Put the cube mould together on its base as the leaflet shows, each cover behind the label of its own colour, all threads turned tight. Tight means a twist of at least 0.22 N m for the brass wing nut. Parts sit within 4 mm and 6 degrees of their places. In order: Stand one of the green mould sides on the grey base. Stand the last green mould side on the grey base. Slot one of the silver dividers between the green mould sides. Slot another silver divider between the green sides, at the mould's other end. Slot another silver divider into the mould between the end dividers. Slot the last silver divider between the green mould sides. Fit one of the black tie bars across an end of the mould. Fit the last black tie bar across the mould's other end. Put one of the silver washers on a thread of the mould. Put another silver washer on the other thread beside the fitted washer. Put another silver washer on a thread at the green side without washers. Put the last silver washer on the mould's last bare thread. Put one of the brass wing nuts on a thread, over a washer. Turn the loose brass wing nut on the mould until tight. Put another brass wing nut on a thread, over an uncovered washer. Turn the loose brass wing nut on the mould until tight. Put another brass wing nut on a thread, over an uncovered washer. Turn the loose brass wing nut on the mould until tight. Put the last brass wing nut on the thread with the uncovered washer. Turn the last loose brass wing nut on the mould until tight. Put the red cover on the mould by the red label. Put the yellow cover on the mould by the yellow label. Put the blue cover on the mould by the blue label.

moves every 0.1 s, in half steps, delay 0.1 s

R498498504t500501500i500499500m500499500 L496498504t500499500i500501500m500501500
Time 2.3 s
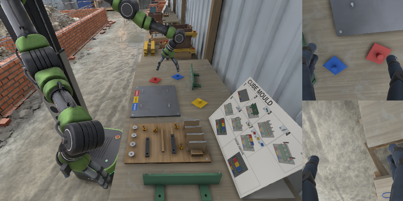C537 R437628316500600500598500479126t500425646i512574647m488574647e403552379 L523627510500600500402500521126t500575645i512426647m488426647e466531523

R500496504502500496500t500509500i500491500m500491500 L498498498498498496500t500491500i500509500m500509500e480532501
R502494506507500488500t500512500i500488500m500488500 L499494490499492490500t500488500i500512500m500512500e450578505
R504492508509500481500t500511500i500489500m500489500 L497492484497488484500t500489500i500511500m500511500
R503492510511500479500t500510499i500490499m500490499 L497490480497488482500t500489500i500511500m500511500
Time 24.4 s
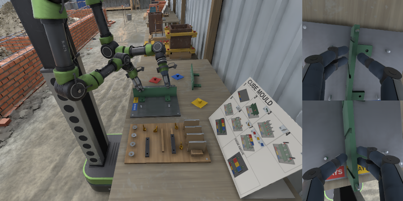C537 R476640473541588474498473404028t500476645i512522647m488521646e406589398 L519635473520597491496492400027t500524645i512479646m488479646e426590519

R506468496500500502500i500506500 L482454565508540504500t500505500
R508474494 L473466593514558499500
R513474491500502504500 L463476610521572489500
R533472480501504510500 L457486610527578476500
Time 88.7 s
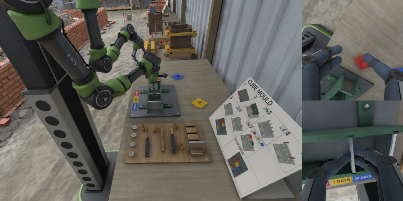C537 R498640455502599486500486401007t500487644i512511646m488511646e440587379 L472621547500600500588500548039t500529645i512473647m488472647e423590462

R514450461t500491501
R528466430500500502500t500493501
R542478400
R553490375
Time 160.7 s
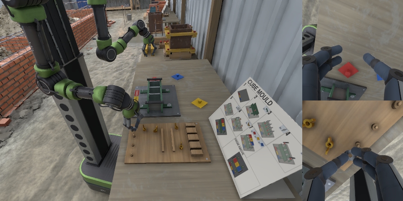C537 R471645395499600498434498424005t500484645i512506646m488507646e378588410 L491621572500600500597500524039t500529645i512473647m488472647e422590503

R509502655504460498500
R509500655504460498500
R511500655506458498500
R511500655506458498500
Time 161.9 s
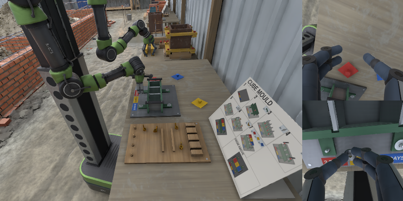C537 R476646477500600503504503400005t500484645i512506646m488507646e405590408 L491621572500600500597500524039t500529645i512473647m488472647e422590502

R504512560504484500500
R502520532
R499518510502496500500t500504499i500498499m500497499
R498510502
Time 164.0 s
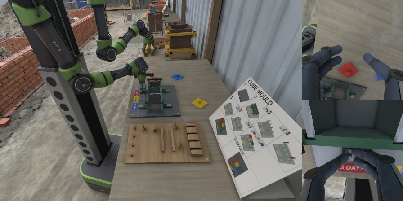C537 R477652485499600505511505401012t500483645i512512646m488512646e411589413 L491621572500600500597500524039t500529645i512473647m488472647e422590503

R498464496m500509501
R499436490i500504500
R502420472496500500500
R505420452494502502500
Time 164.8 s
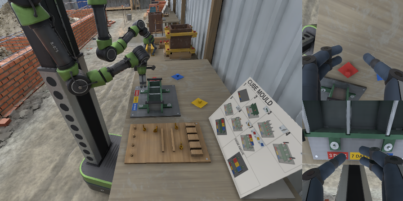C537 R480631467498600497510498401024t500479645i512520647m488520647e408589409 L491621572500600500597500524039t500529645i512473647m488472647e422590503

R523480349480504505500
R523488347480504505500
R523496347480504505500
R523502347480502507500
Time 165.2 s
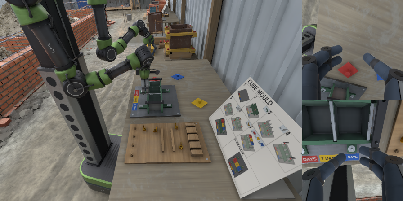C537 R485629439495599487508487401024t500479645i512520647m488520647e408590406 L491621572500600500597500524039t500529645i512473647m488472647e422590503

R523508347478502505500
R525516347478502505500
R523526349480502505500
R523536355480502505500
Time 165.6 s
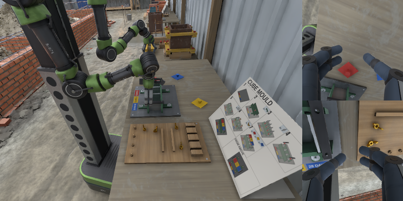C537 R490631412491596475507475403024t500479645i512520647m488520647e411589404 L491621572500600500597500524039t500529645i512473647m488472647e422590503

R519548375484502505500
R516556401486502503500
R510564432490502501500
R504564458492500502500
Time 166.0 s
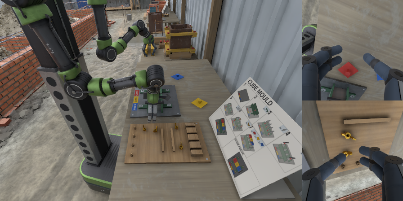C537 R493641393488594467506467406024t500479645i512520647m488520647e415589402 L491621572500600500597500524039t500529645i512473647m488472647e422590502

R501544480
hold
R500504498500500498500
R498500500
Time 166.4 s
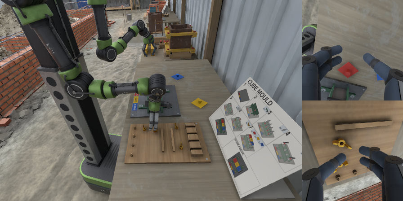C537 R493646390488593465506466406024t500479645i512520647m488520647e415588402 L491621572500600500597500524039t500529645i512473647m488472647e422590502

hold
R496502500t500504500i500495500m500495500
R498518500500502500500t500505500i500494500
R498534500t500505500m500495500
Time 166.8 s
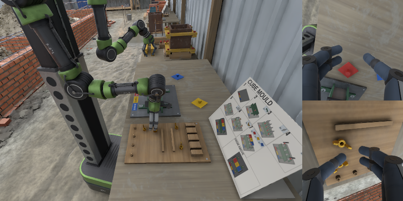C537 R493647390488593465506466406021t500480645i512519647m488519647e415589402 L491621572500600500597500524039t500529645i512473647m488472647e422590502

R498538500t500505500i500494500m500494500
R498532500500502498500t500505500i500494500m500495500
R498520500t500505500i500494500m500494500
Rt500505500i500494500m500494500
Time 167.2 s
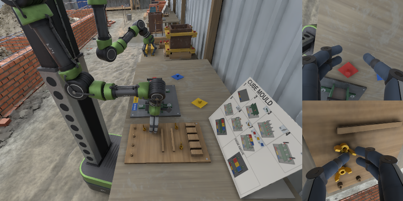C537 R493653390488593465505466406007t500487645i512511647m488512647e415588402 L491621572500600500597500524039t500529645i512473647m488472647e422590502

R498502498500500500500t500505500i500494500m500494500
Rt500505500i500494500m500494500
R498498500t500505500
Rt500504498i500496498m500496498
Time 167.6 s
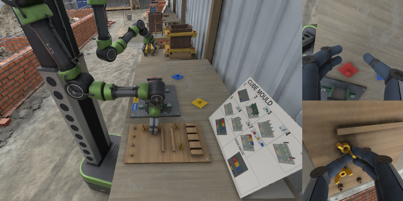C537 R493654390488593465505466406000t500491646i512507648m488506647e415588402 L491621572500600500597500524039t500529645i512473647m488472647e422590502

Rt500508495i500492495m500494496
Rt500511493i500489493m500492495
Ri500489495
R498496500t500510496
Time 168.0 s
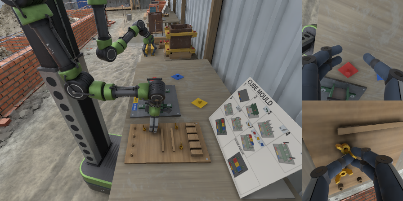C537 R493654390488593465505466406000t500494644i512506646m488502644e415588402 L491621572500600500597500524039t500529645i512473647m488472647e422590502

R498488498t500509496
R498476500i500489495
R498456500
R498444500
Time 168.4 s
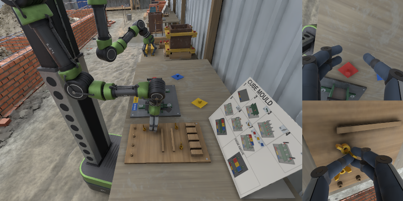C537 R493650390488593465505466406000t500494644i512506647m488502644e415589402 L491621572500600500597500524039t500529645i512473647m488472647e422590502

R498454500
R498476500
R498492500
hold
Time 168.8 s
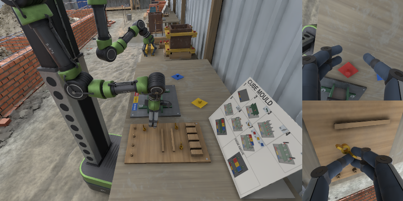C537 R493644390488593465505466406000t500494644i512506647m488502644e415589402 L491621572500600500597500524039t500529645i512473647m488472647e422590502

hold
R531498510500498500500
R567498524500496498500
R600498542500494496500
R613500557502494496500
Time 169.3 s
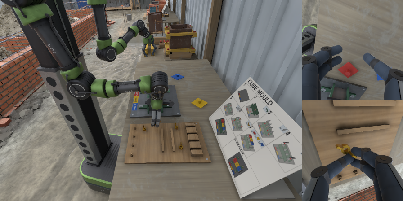C537 R501644393489593465506466406000t500494644i512506647m488502644e424586402 L491621572500600500597500524039t500529645i512473647m488472647e422590502

R616500571502492496500
R609498583502492496500
R594498598502492494500
R578496609502490492500
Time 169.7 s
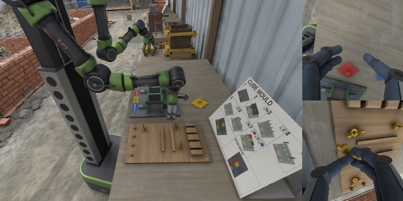C537 R519645404491593465509466406000t500494644i512506647m488502644e439581404 L491621572500600500597500524039t500529645i512473647m488472647e422590502

R547498619502488492500
R517498621502488492500
R473498613504488494500
R444498597504488494500
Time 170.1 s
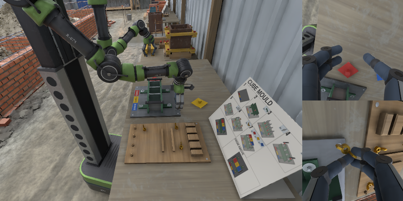C537 R530645425497594466514466407000t500494644i512506647m488502644e449574412 L491621572500600500597500524039t500529645i512473647m488472647e422590502

R428502568504490494500
R431506544502492496500
R451514521
R473520508
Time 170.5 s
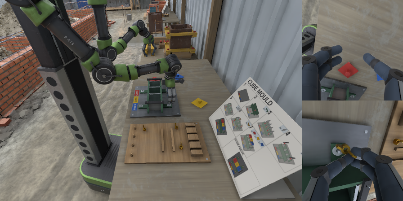C537 R518645440503595467519468407000t500494644i512506647m488502644e437581416 L491621572500600500597500524039t500529645i512473647m488472647e422590502

R490518501
Rt500508496i500488494
hold
hold
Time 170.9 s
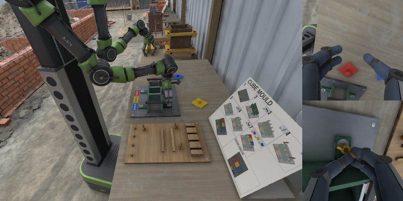C537 R516648440502595467520468407000t500494644i512505646m488502644e436581416 L491621572500600500597500524039t500529645i512473647m488472647e422590503

R496498498500500498500
hold
hold
R498502498
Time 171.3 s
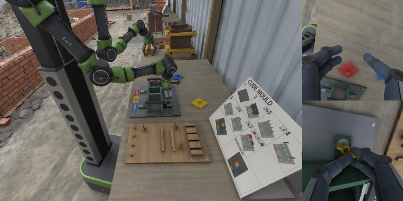C537 R516648440503595467519468407000t500494644i512505646m488502644e436581416 L491621572500600500597500524039t500529645i512473647m488472647e422590502

R498506498
R498508498
R498508498
R498508498
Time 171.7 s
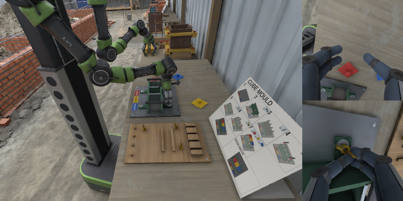C537 R516649440503594467519467407000t500494644i512505646m488502644e436581416 L491621572500600500597500524039t500529645i512473647m488472647e422590502

R498506498
R498504498
hold
hold
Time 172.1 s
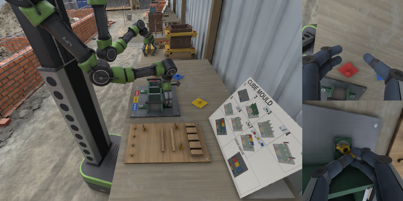C537 R516650440503595467519467407000t500494644i512505646m488502644e436581416 L491621572500600500597500524039t500529645i512473647m488472647e422590502

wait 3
R496500498
hold
hold
R496500498504500502500t500504498i500494497m500497499
R496498496510502505500t500500501i500500501m500499500
R496496496520502507500t500498500i500501500m500502500
R498496494525502510500t500497500i500503500m500503500
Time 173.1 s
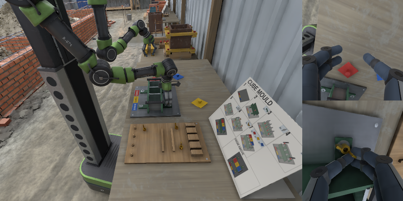C537 R516650440502595470519470407000t500493644i512506646m488502645e436581415 L491621572500600500597500524039t500529645i512473647m488472647e422590502

R502494494531502512500t500496499i500504499m500504499
R506494494533504514500t500491500i500510499m500510500
R510492497529502512500t500482501i500519500m500519502
R512494499523502509500t500479501i500518500m500521502
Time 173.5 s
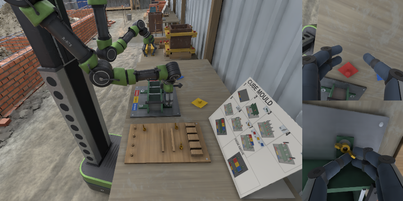C537 R517650440493599489519491402006t500487644i512512646m488508644e440579411 L491621572500600500597500524039t500529645i512473647m488472647e422590502

R514496503516502505500t500481501m500516502
R516496507t500493500i500506500
R522498507502500500500t500500501
R530498504t500503500m500502500
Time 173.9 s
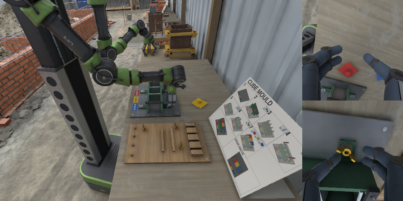C537 R519649441490599498519500402042t500468645i512527646m488526646e445577411 L491621572500600500597500524039t500529645i512473647m488472647e422590502

R537498488
R536498470
R523498453
R501498444t500502500
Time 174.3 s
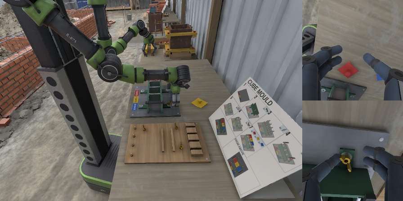C537 R526649438490599498519500402042t500469646i512528646m488528646e452573410 L491621572500600500597500524039t500529645i512473647m488472647e422590502

R475500450t500503500
R454500463t500504500
R443500489
R443500513t500504499
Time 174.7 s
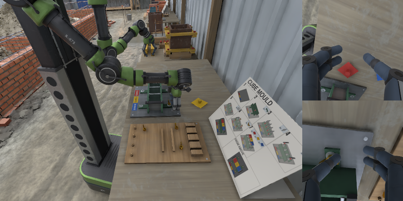C537 R522649431490600498519500402040t500470646i512528646m488528646e445578407 L491621572500600500597500524039t500529645i512473647m488472647e422590502

R456500535
R477500551
R505500554t500498500
R527500548t500496501
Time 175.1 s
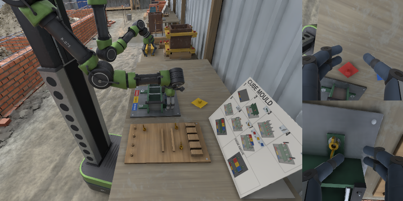C537 R516649435490599498519500402035t500475644i512528646m488528646e440580409 L491621572500600500597500524039t500529645i512473647m488472647e422590502

R547500525t500495501
R554498501t500495501
R548498475t500496501
R533498456t500498501
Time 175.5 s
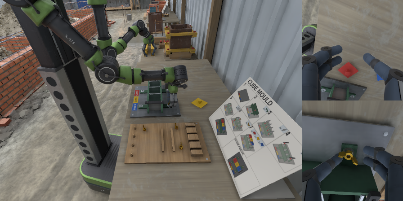C537 R524650441490599498519500402040t500470645i512528646m488528646e450574411 L491621572500600500597500524039t500529645i512473647m488472647e422590502

R507498446
R483498445t500502500
R460500460
R445500479t500505499
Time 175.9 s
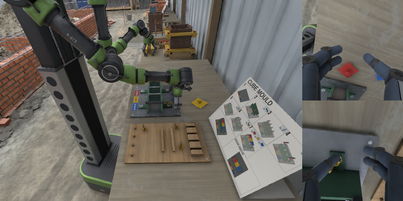C537 R526650433490599498519500402044t500466647i512528646m488528646e451574409 L491621572500600500597500524039t500529645i512473647m488472647e422590502

R442500507t500505499
R448500529t500504499
R469500546
R493500556t500499500
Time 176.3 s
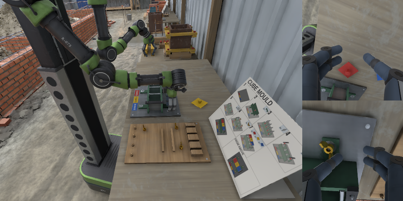C537 R517650432490600498518500402037t500473645i512528646m488528646e441580408 L491621572500600500597500524039t500529645i512473647m488472647e422590502

R521500549
R542500535t500496501
R554500509t500495501
R553498485
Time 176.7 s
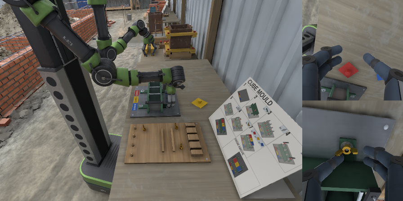C537 R519650441490599498519500402036t500474645i512528646m488528646e444577411 L491621572500600500597500524039t500529645i512473647m488472647e422590502

R536498462t500497500
R517498447
R489498443t500501500
R467498452t500503500
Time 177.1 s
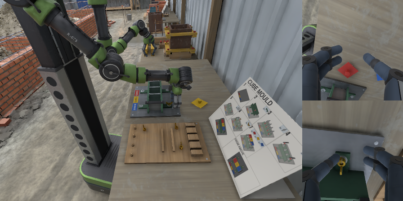C537 R526650436490599498519500402044t500467646i512528646m488528646e452573410 L491622572500600500597500524039t500529645i512473647m488472647e422590502

R449500473t500505499
R442500497t500506499
R447500523
R459500542t500502500
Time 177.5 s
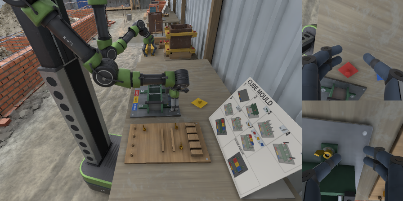C537 R520650431491600498518500402039t500471645i512528646m488528646e444578407 L491621572500600500597500524039t500529645i512473647m488472647e422590502

R485502553
R511502553t500498501
R536500540t500496501
R549498519
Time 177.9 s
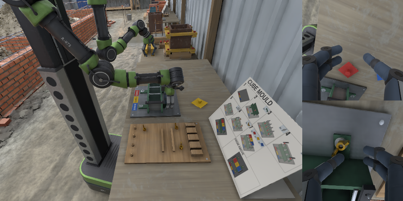C537 R516650438490599498519500402035t500475645i512528646m488528646e441579410 L491621572500600500597500524039t500529645i512473647m488472647e422590502

R551498493t500495501
R542498470
R522498461
R506498464
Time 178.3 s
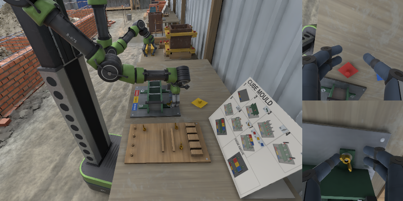C537 R526650439490599498519500402042t500468646i512528646m488528646e452573410 L491621572500600500597500524039t500529645i512473647m488472647e422590502

R497498478t500502499
Rt500504499
Rt500505499
Rt500506499
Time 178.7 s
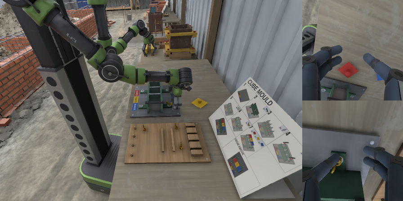C537 R526650435490599498519500402043t500467646i512528646m488528646e451573409 L491621572500600500597500524039t500529645i512473647m488472647e422590502

hold
Rt500506499
hold
Rt500505499
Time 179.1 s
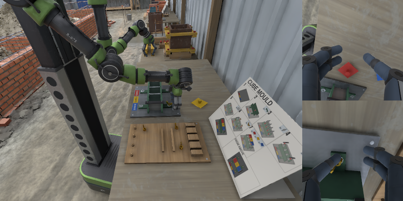C537 R526650435490599498519500402041t500470646i512528646m488528646e451573409 L491621572500600500597500524039t500529645i512473647m488472647e422590502

R496498494
R495498486
R489498477
R478500473
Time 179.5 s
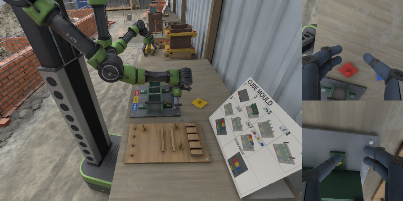C537 R526650434490599498519500402039t500472645i512528646m488528646e451574409 L491621572500600500597500524039t500529645i512473647m488472647e422590502

R463500476
R453500489
R448500507t500501500
R456500527
